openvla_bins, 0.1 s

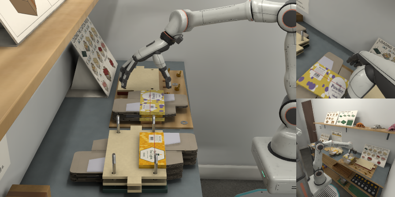R -8 -55 1649, -2 95 32, -100 -2 0, 136, tips 22 -24 171, 30 156 172, 6 157 173, -18 158 168, -40 155 141. Base. Camera 759, 1 -91 -42

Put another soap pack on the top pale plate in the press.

128 137 132 130 128 127 255 128 128 128 128 128 128 128 128 128 128 128 128 128 128 128 128 128 128
